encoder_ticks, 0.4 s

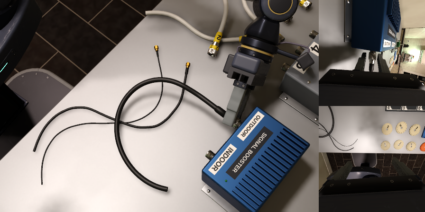R joints -40 6 -19 96 -17 86 23, 375 -176 303, 0 0 -100, 0 -100 0, 110. L joints 35 71 34 47 10 71 -24, 652 230 42, 18 -86 -49, -5 -50 86, 30. Torso joints 526. Camera 753 -34 780, -29 26 -92, 81 58 -9
1596,2112,1827,3145,1855,3021,2306,110,2445,2852,2430,2579,2165,2858,1770,30,526

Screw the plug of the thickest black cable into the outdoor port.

1596,2113,1827,3145,1855,3021,2305,110,2442,2850,2427,2578,2162,2856,1773,0,526
